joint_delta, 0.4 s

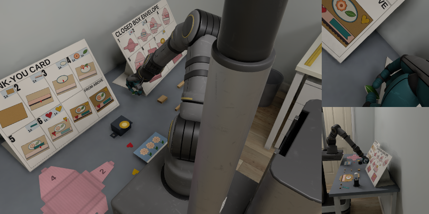R joints 65 46 32 105 19 6 -62, 485 -236 48, 0 0 -100, 100 -6 0, 4, tips 15 27 90, 15 49 92, 5 38 53. Torso joints 593. Base. Camera -127 352 765, 45 -57 -69, -78 -62 0

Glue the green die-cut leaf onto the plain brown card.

R478356437431539699534496t501507496i501494496m500500500 B500500500
